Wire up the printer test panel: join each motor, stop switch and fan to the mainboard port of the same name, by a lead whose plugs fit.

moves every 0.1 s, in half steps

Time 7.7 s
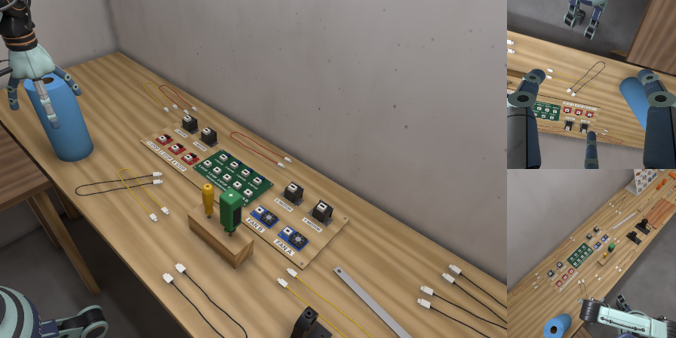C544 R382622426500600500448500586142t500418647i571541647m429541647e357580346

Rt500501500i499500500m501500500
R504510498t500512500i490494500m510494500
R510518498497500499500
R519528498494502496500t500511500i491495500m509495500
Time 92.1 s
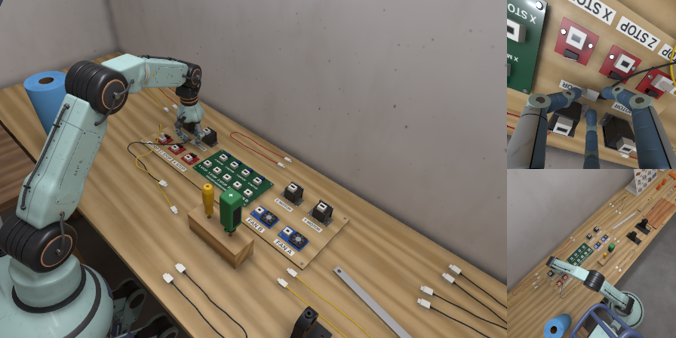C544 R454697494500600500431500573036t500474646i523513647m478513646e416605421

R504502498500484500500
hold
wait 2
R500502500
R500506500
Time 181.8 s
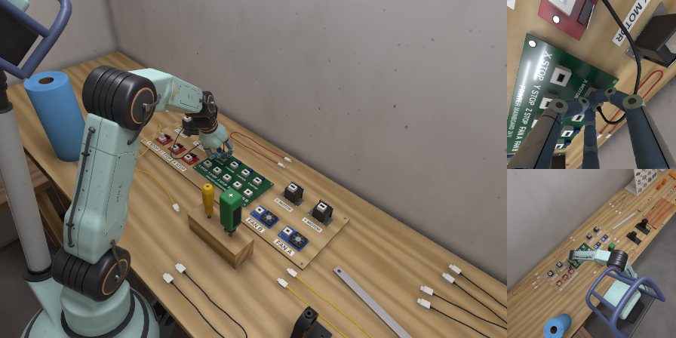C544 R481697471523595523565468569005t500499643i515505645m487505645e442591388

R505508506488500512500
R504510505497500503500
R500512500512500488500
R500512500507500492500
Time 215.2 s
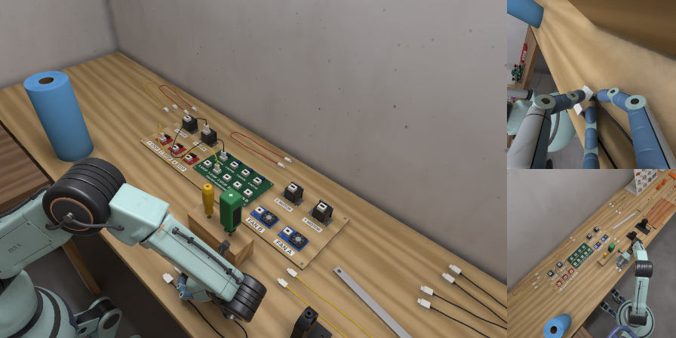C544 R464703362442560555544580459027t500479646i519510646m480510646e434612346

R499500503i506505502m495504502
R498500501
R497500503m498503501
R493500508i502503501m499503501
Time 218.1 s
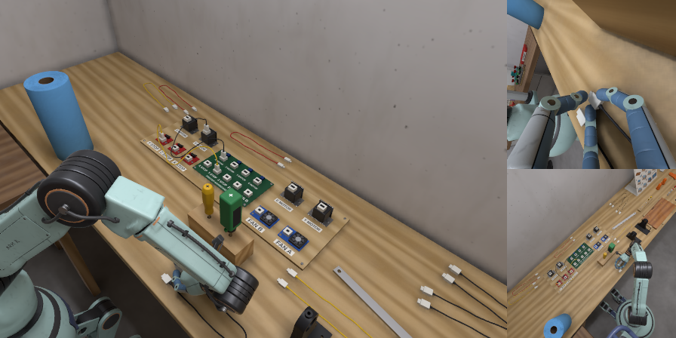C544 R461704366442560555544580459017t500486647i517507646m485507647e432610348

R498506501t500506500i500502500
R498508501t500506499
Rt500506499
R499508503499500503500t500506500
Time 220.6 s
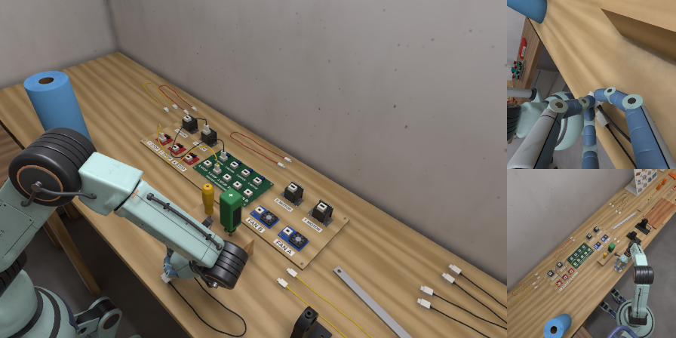C544 R453693370441566546551575458005t500498643i515504645m487504645e423601352

R413464556487472491500
R417474558487468491500
R425480561490464489500t500507496i478494488m523493486
R436482563492464488500
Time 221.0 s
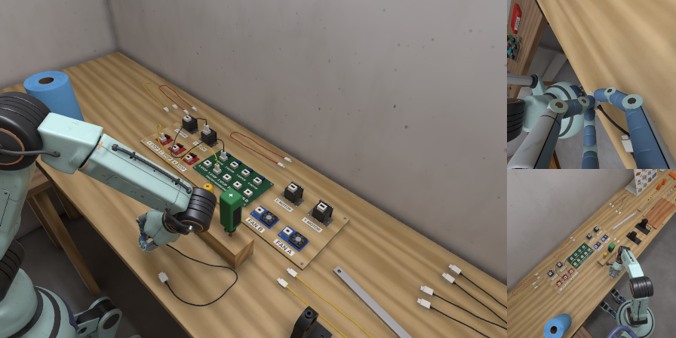C544 R436688382439575526567567466005t500498643i515504645m487504645e405591361

R446482560496464486500
R448484559498464486500
R451484556500464487500
R454484557500464487500
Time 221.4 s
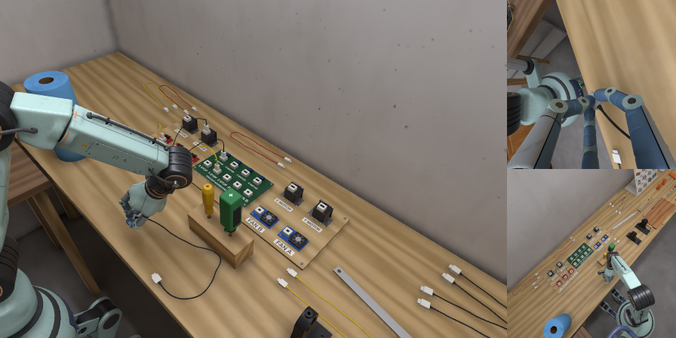C544 R425684394442581508580558486005t500498643i515504645m487504645e393586365

R456486558502466486500
R458486557504466485500
R459484559507466486500t500506497
R464484561508466485500
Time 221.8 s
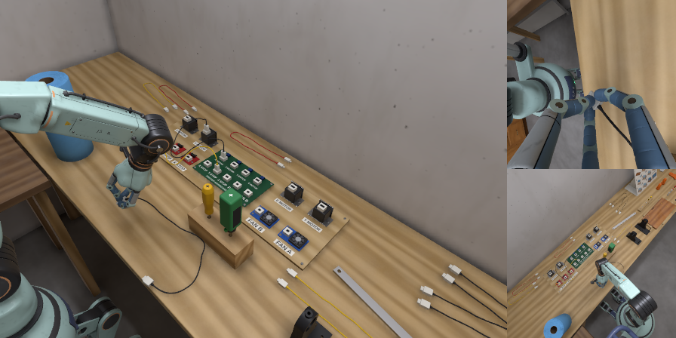C544 R416682407452587496587548509005t500498644i515504645m487504645e385584365

R468482563510466484500i477494487
R472482568510468484500
R476480573511470482500m524493485
R479480578513470481500
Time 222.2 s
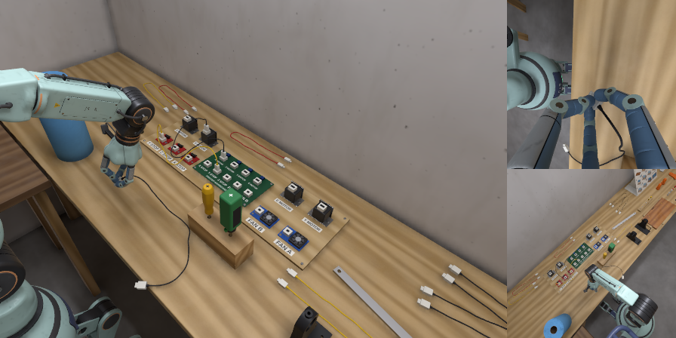C544 R410678422466594493587535534005t500498644i515504645m487504645e381583365

R479478583516470482500
R478478585518470481500
R477476592518472481500
R478474596520474482500
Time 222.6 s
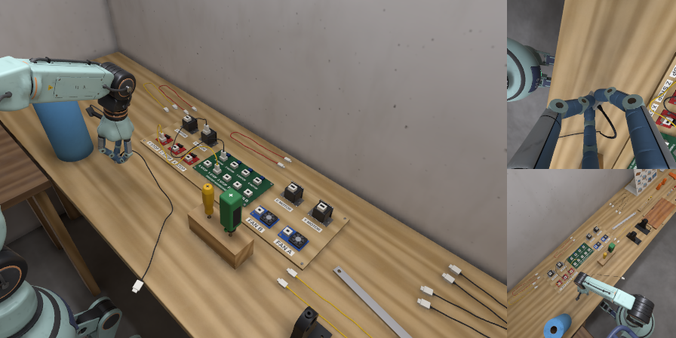C544 R406673441481598498581517556005t500498644i515504645m487504645e380583368

R488478603520476482500
R501482603519480480500
R521488603519488478500
R542494600519494478500
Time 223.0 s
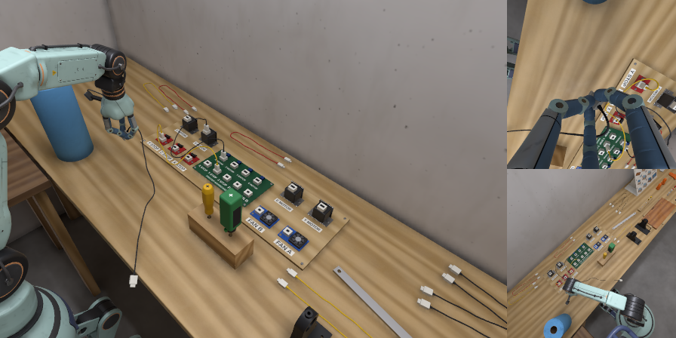C544 R408669464495599510574497567005t500498644i515504645m487504645e382586376

R559500594517496479500
R566502591517498479500
R567504588517500479500t500505497i476495487m525494485
R567504588517500479500
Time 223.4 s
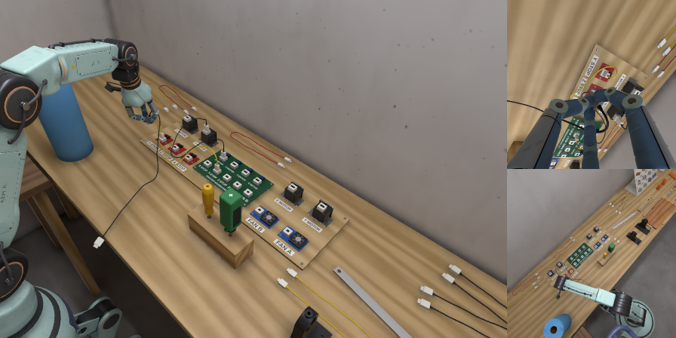C544 R421670484510597521571478567005t500498644i515505645m487504645e386593389

R569504587517500479500
R570506589519500478500
R570506589519500478500t500511493i479492488m521491487
R568510585516500477500
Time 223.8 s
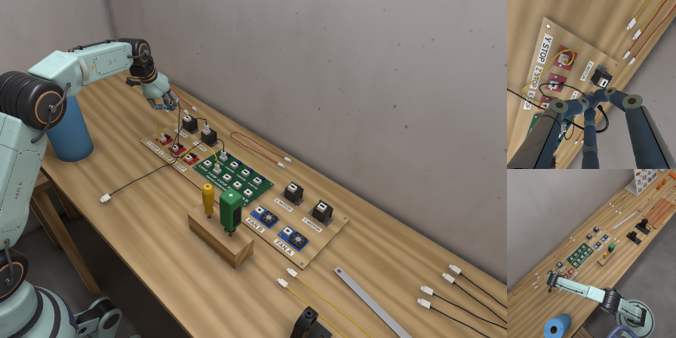C544 R436670504524591533566460564005t500498643i515505645m487504645e390602401

R562532577513500481500
R553552568508500485500i479492489
R534558539504500489500
R517554514
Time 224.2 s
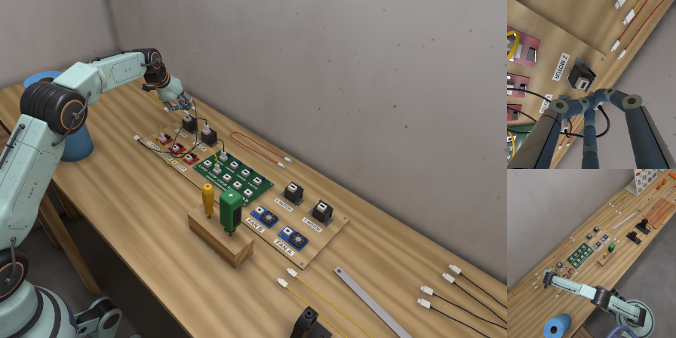C544 R445680516532587537561451562005t500499643i515505645m487504645e393614412

R506530499
R503514497
hold
R502502499
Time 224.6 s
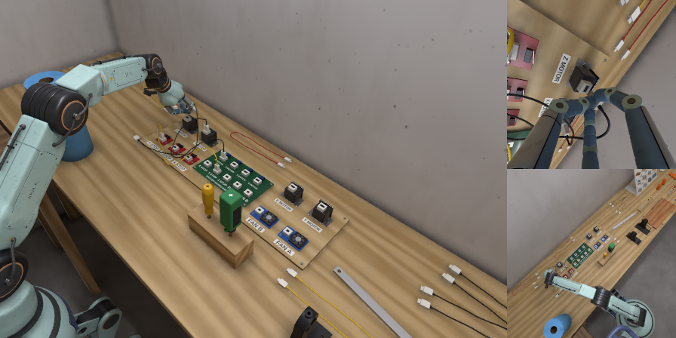C544 R445683516532587537561451562005t500499643i515505645m487504645e394614412

hold
hold
hold
R499506498
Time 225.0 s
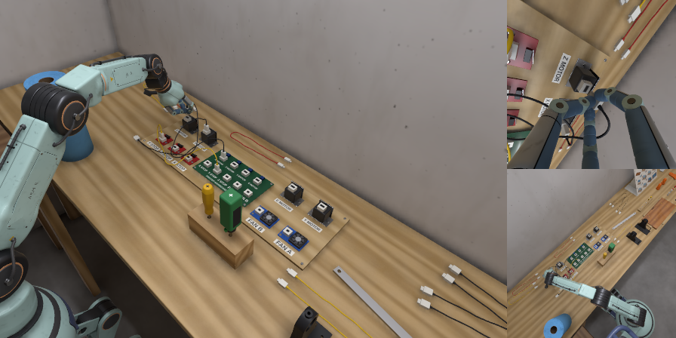C544 R445683516532587537561451562005t500499643i515505645m487504645e394615412

R497512499497502499500
R497514499
R498514501499500498500
R500508500499500498500
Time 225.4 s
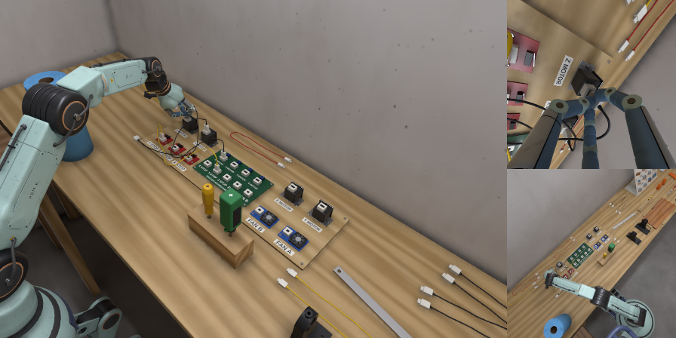C544 R445686515533587536561451562005t500499643i515505645m487504645e394615413

R500504500
R500504500
R500506500
R500506500t500509494i478492487
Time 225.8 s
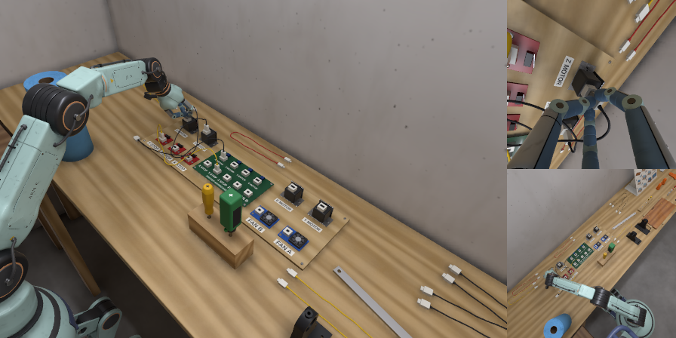C544 R445687515534587536561451562004t500499643i515505645m487504645e394616413

R500506500
hold
hold
R500506500
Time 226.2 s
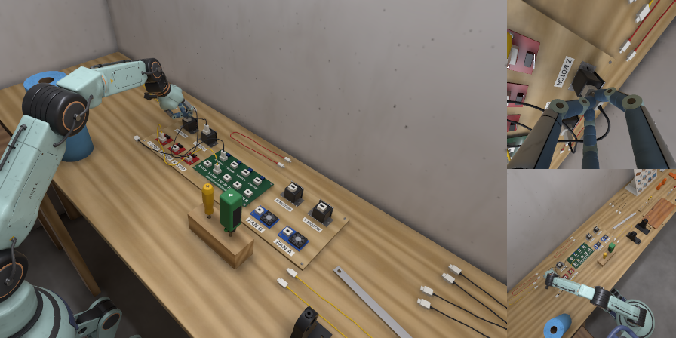C544 R445687515534587536561451562004t500499643i515505645m487504645e394615413

R500510500
R500512500
R501514502
R501514502
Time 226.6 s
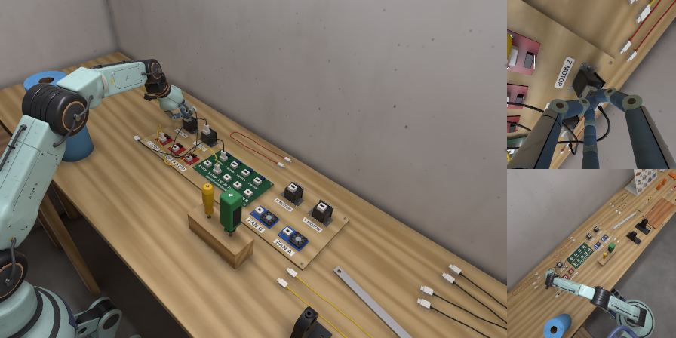C544 R445688515534587536561450562004t500499642i515505645m487504645e394615413

R501514502
R501514502
hold
hold
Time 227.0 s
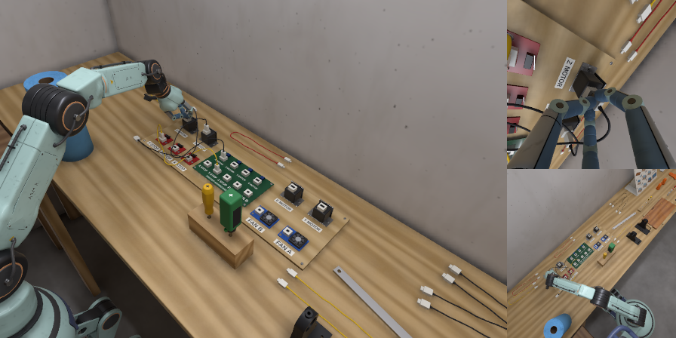C544 R445688515534587536561450562004t500500642i515505645m487504645e394616413

Rt500508496i478491487m522491487
R502510499500500500500
R500512500506500495500
R499514498509500491500
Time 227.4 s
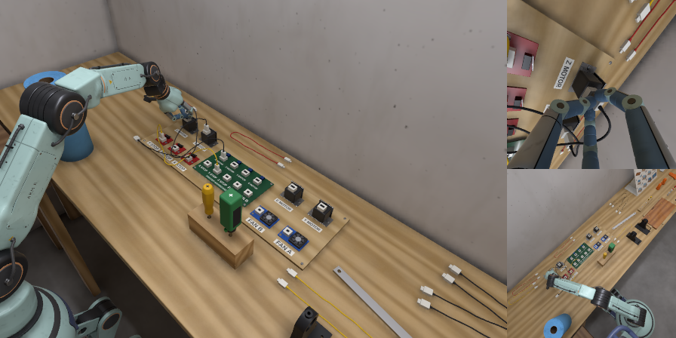C544 R445689515536585539560447560004t500500643i515505645m487504645e393614412

R503512501496500502500
R505506506483500515500
R505508506484500514500
hold
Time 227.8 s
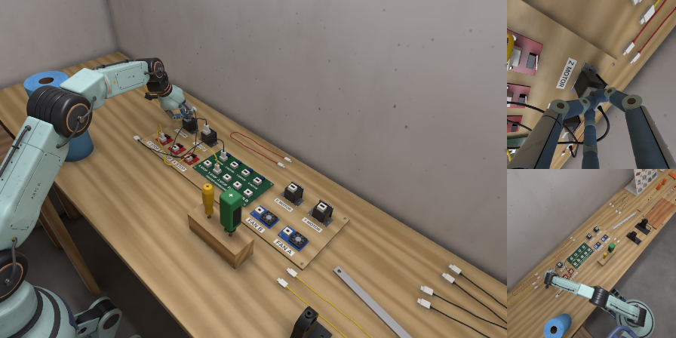C544 R445689515531589533562455564004t500499643i515505645m487504645e394618415

hold
R504512505495500504500
R504512505493500508500
R503514503497500503500
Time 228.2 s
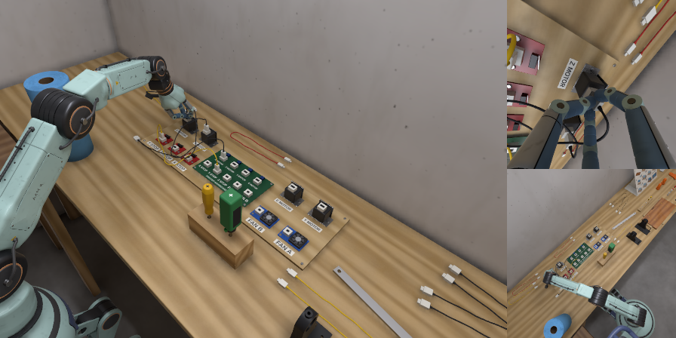C544 R445689515528591531564458565004t500499643i515505645m487504645e395620416

R503514501503500497500t500510494i479492488
R503508501
R503502503
R503498503500500500500
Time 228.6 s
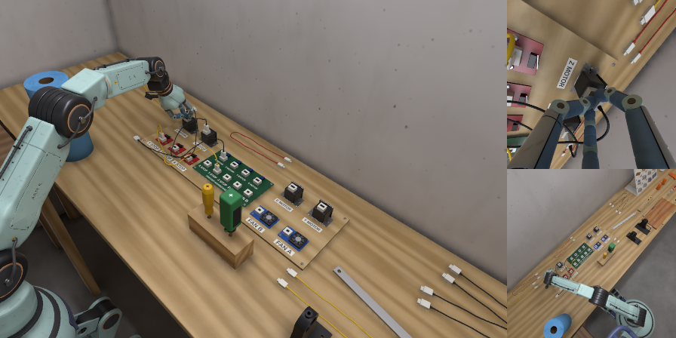C544 R445688515530590532563456564004t500499643i515504645m487504646e395619415

R503496501
R503496501
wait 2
R500500500
hold
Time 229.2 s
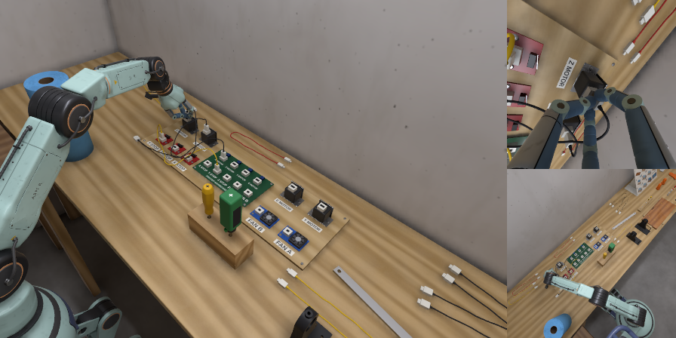C544 R445688515530590532563456564004t500500643i515504645m487504646e395618415

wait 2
Rt500508494i481493490m520492489
Rt500504498i492497496m509496496
R501498502t500499500i501500500m499500500
Rt500497500i502501500m498501500
Rt500496500i504503500m496503500
Rt500483501i508508500m492507500
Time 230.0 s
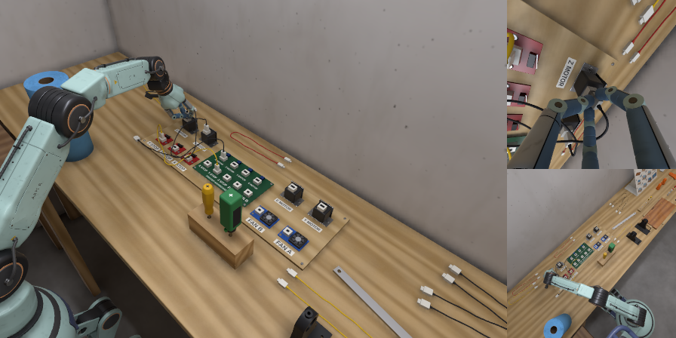C544 R445688516530590532563456564010t500496644i518505645m484505646e395618415

R500500500t500479502i508508501m492509500
Rt500484502i503505501m497505500
Rt500494502i497501501m501501501
Rm503499500
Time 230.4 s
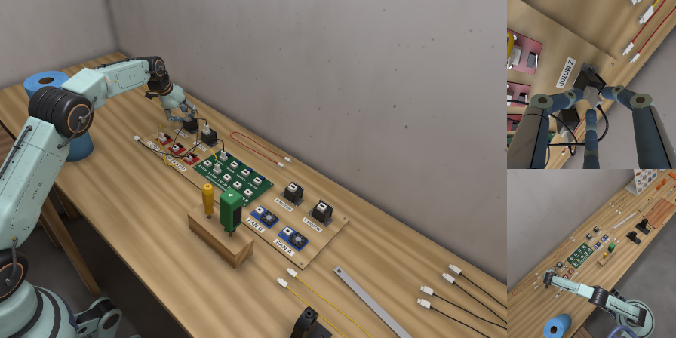C544 R445688516530590532563456564033t500477646i523512646m478512646e395618415

hold
R499500498m501500500
hold
R491484491
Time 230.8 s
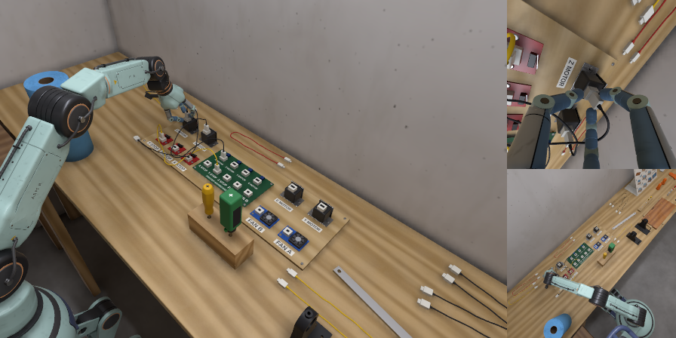C544 R445688515530590532563456564029t500478647i520511647m480511647e395618415

R483466482500498500500
R483462482496486495500
R488474488490474492500
R490484492487468491500
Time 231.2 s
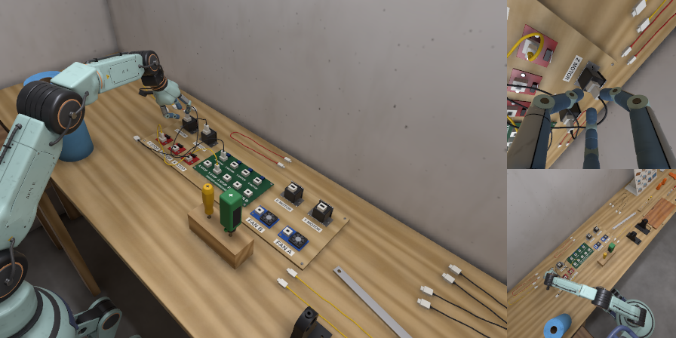C544 R442681512530590532555456571029t500478647i520511647m480511647e393613411

R488488492487466491500
R483490492487464491500
R481492493487464491500
R481496493486466493500
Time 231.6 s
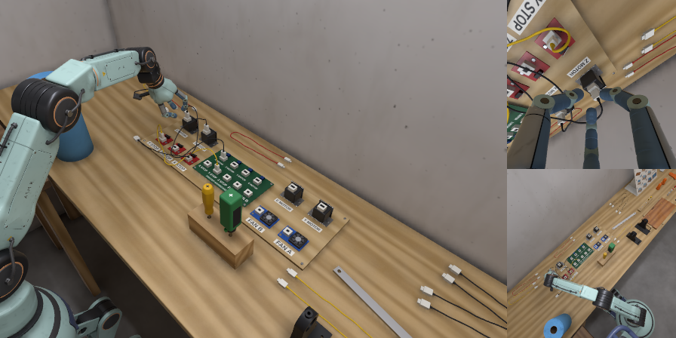C544 R438679510528591532530460587029t500478647i520511647m480511647e392610409

R483500492486466493500
R481502493486464493500
R481502493488466492500t500497500i502501500m498501500
R482502495488466492500
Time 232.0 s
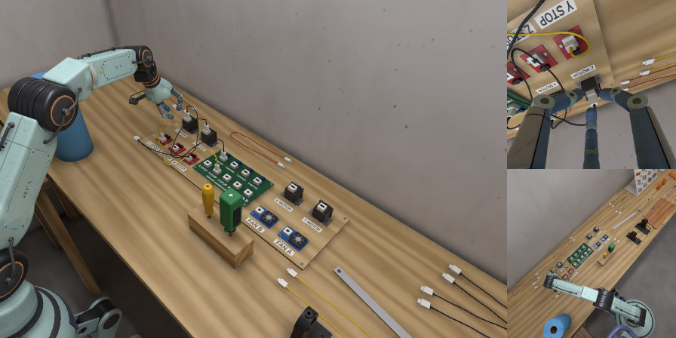C544 R434679509525592529505469595029t500477647i520511647m480511647e391609409

R482502495486464493500
R480504496486464493500
R480504496489464494500
R482504495489464494500
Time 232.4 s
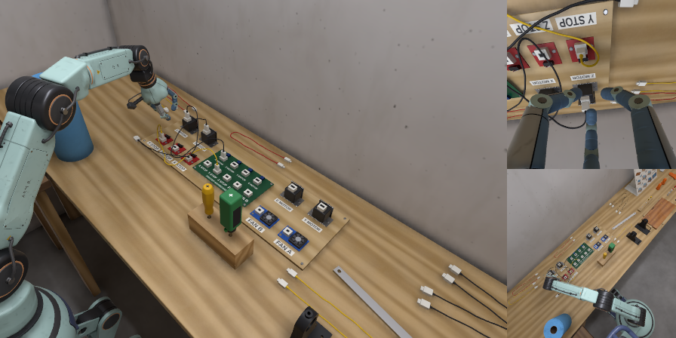C544 R430680508522594527477478595034t500475647i521512647m478512647e390609409

R482506495489466494500
R482508495487464495500
R482506495487464495500
R482506495489464494500
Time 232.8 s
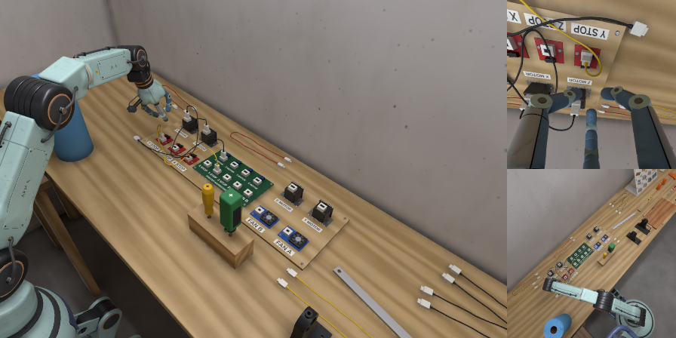C544 R426681506519595524452488587034t500475647i521512647m478512647e389609409

R480506496489464494500
R481506498489464496500
R483506497489464496500
R482506495489464496500
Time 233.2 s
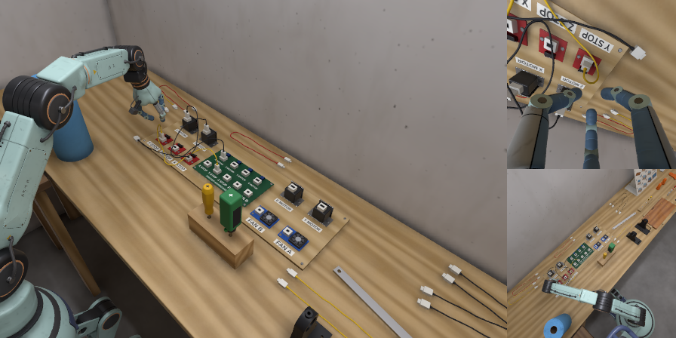C544 R422683506517596521430497571034t500475647i522512647m478512647e388609410

R482506495489464496500
R482506495492464497500
R482506495492462497500
R482504495490462498500
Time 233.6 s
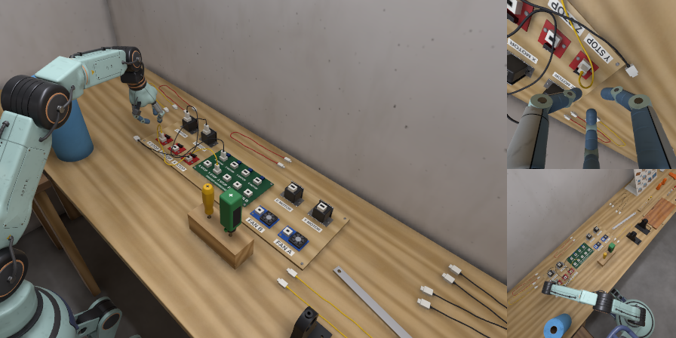C544 R418684504514597519413503549034t500475647i522512647m478512647e387609409

R483506497490464498500
R481506498492464497500
R480506496492464497500
R482506495492464497500
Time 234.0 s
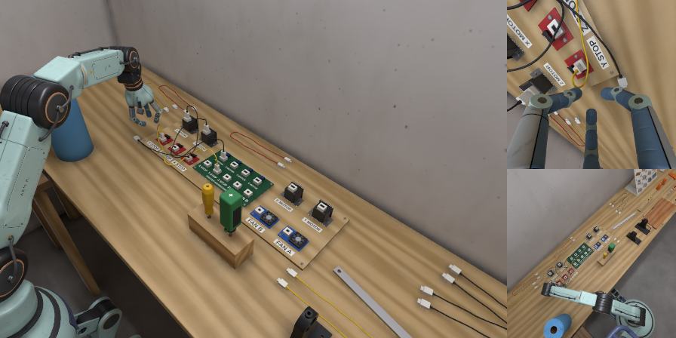C544 R414685503511598516403507523034t500475647i522512647m478512647e386609410

R484506494490462498500
R482506495490462498500
R483506497493462499500
R483508497493462499500
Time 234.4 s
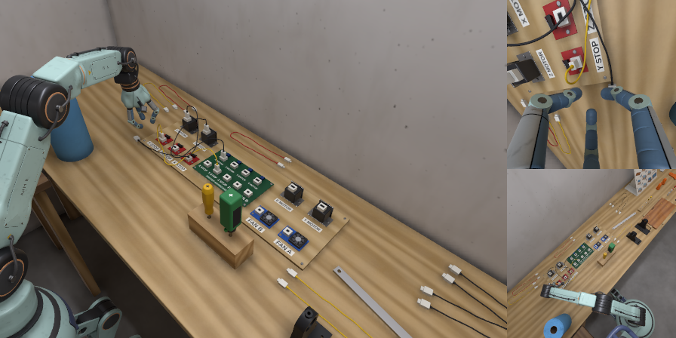C544 R410686502509599512401509494034t500475647i522512647m478512647e386609411

R482508495493462499500
R482508495494464501500
R482508495494464501500
R483510497494462501500
